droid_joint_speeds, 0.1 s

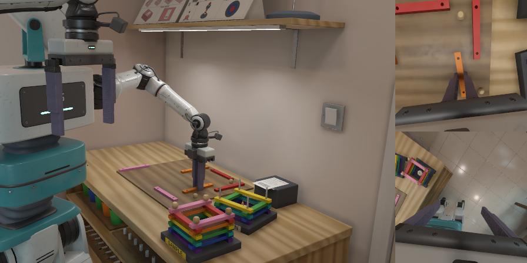R joints 137 31 -99 101 -47 98 -110, 356 -110 405, 0 0 -100, 0 -100 0, 128. L joints 64 105 -94 103 -90 60 66, 251 575 23, 0 0 -100, 93 -37 -1, 17. Torso joints 385. Base. Camera 925 -667 572, -47 85 -23, 87 49 3

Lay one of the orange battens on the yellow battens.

[-0.02, 0.00, -0.01, 0.01, -0.01, -0.02, 0.00, 0.00, 0.42, 0.10, 0.09, 0.13, -0.02, 0.51, 0.08, 1.00, 0.010, 0.000, 0.000, 0.00]
